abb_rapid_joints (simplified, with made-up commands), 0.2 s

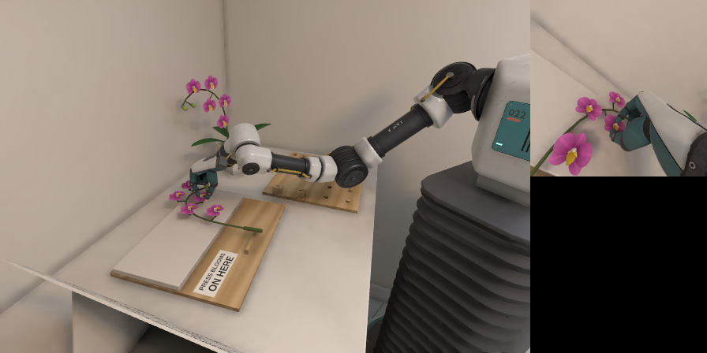R joints 39 24 72 -7 -72 39, 603 -509 878, 9 -10 -99, 68 -72 14, 5, tips 15 33 124, 16 61 125, 6 44 66, -10 41 59, -21 41 53. Torso joints 305. Base. Camera 824 236 1333, -45 -77 -46, -87 50 2
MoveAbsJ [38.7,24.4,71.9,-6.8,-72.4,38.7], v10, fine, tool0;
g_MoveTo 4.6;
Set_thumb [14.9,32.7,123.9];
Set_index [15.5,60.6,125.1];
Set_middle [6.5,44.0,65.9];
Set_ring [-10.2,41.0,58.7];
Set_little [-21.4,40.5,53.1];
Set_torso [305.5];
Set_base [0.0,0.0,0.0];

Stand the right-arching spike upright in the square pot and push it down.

MoveAbsJ [38.3,23.8,70.6,-8.2,-70.8,39.7], v50, fine, tool0;
g_MoveTo 0.0;
Set_thumb [15.4,36.9,122.7];
Set_index [15.8,56.4,123.9];
Set_middle [6.4,43.9,66.1];
Set_ring [-10.5,41.3,58.5];
Set_little [-20.5,40.2,53.3];
